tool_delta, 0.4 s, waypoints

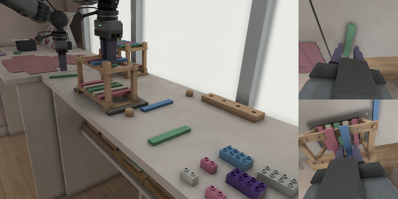R -128 161 761, 0 100 0, 61 0 -79, 28. L -388 261 1051, 0 100 0, 39 0 -92, 38. Base. Camera 308, 1 36 93, 100 -2 0

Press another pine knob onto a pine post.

R516507473500501500500 L500500500 B500500500
